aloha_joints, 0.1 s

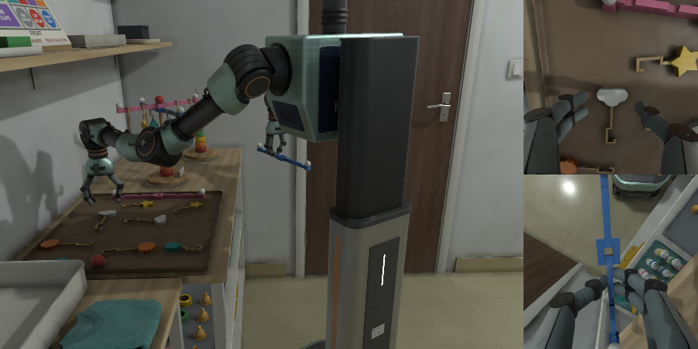R joints 45 -5 57 -4 -101 -93, 636 -193 899, 0 0 -100, -10 100 0, 2, tips 0 -10 145, 12 9 147, -12 9 146. L joints 37 34 55 26 -96 44, 555 531 882, 0 1 -100, -45 -89 -1, 65, tips 0 42 146, 12 -40 147, -12 -40 147. Torso joints 756. Base. Camera -787 716 1390, 81 -48 -33, -51 -86 -2
[0.644, 0.585, 0.964, 0.452, -1.672, 0.775, 0.52, 0.000, 0.042, 0.146, 0.012, -0.040, 0.147, -0.012, -0.040, 0.147, 0.784, -0.085, 0.990, -0.065, -1.769, -1.621, 0.01, 0.000, -0.010, 0.145, 0.012, 0.009, 0.147, -0.012, 0.009, 0.146, 0.756, 0.000, 0.000, 0.000]

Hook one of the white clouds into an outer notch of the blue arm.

[0.631, 0.572, 0.944, 0.438, -1.637, 0.799, 0.52, 0.000, 0.042, 0.146, 0.012, -0.041, 0.147, -0.012, -0.041, 0.147, 0.785, -0.085, 0.989, -0.066, -1.770, -1.621, 0.00, 0.000, 0.014, 0.132, 0.012, -0.013, 0.136, -0.012, -0.011, 0.135, 0.756, 0.000, 0.000, 0.000]
